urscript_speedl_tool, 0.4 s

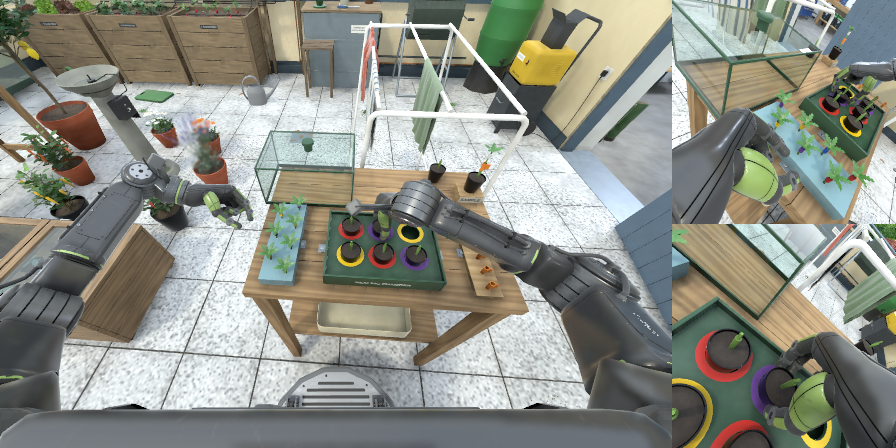R 119 497 385, 0 100 0, -2 0 100, 42, tips 15 17 124, 24 74 125, 6 74 125, -10 42 56, -22 42 51. L -227 460 375, 65 53 -54, -57 -14 -81, 10, tips 15 -29 124, 16 -64 125, 6 -43 75, -10 -40 66, -21 -39 60. Base. Head 0 52. Camera 549, 0 78 62, 100 0 0

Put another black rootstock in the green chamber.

speedl(in_tool([0.003, 0.003, 0.006, 0.00, 0.00, 0.00]), a=5) # right
rq_move(182) # right
set_thumb([0.000, -0.010, 0.002]) # right
set_index([0.000, 0.006, 0.001]) # right
set_middle([0.001, 0.005, 0.003]) # right
set_ring([0.000, 0.000, 0.000]) # right
set_little([0.000, 0.000, 0.000]) # right
speedl(in_tool([0.000, 0.000, 0.000, 0.00, 0.00, 0.00]), a=5) # left
rq_move(228) # left
set_thumb([0.000, 0.000, 0.000]) # left
set_index([0.000, 0.000, 0.000]) # left
set_middle([0.000, 0.000, 0.000]) # left
set_ring([0.000, 0.000, 0.000]) # left
set_little([0.000, 0.000, 0.000]) # left
set_base([0.000, 0.000, 0.000])
set_head([0.00, 0.00])
